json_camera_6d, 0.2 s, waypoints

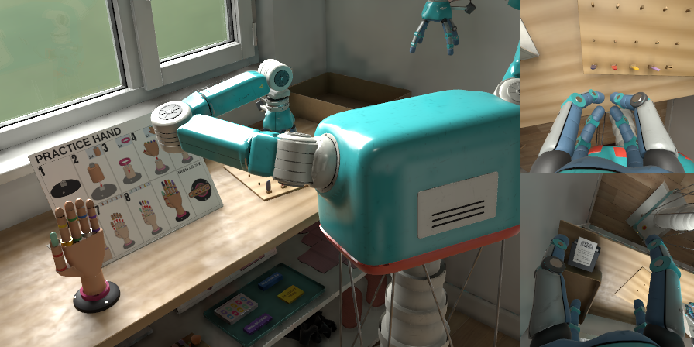R 497 -365 1660, 7 89 46, -93 22 -28, 126, tips 0 -73 123, 72 0 123, 0 72 123, -72 0 123. L 56 -58 1546, 9 88 47, 23 -48 85, 16, tips 0 15 123, 15 0 123, 0 -15 123, -14 0 123. Base. Camera 797, -7 -89 -46
{"right": {"position": [0.497, -0.365, 1.660], "rotation": [0.350, 0.409, -0.843, -0.934, 0.216, -0.284], "gripper": 0.126, "thumb": [0.000, -0.073, 0.123], "index": [0.072, 0.000, 0.123], "middle": [0.000, 0.072, 0.123], "ring": [-0.072, 0.000, 0.123]}, "left": {"position": [0.056, -0.058, 1.546], "rotation": [-0.969, -0.032, 0.246, 0.231, -0.481, 0.846], "gripper": 0.016, "thumb": [0.000, 0.015, 0.123], "index": [0.015, 0.000, 0.123], "middle": [0.000, -0.015, 0.123], "ring": [-0.014, 0.000, 0.123]}, "base": [0.000, 0.000, 0.000]}

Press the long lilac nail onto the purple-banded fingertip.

{"right": {"position": [0.497, -0.365, 1.660], "rotation": [0.350, 0.409, -0.843, -0.934, 0.215, -0.284], "gripper": 0.126, "thumb": [0.000, -0.073, 0.123], "index": [0.072, 0.000, 0.123], "middle": [0.000, 0.072, 0.123], "ring": [-0.072, 0.000, 0.123]}, "left": {"position": [0.093, -0.062, 1.582], "rotation": [-0.966, -0.047, 0.253, 0.245, -0.472, 0.847], "gripper": 0.016, "thumb": [0.000, 0.014, 0.123], "index": [0.014, 0.000, 0.123], "middle": [0.000, -0.015, 0.123], "ring": [-0.014, 0.000, 0.123]}, "base": [0.000, 0.000, 0.000]}
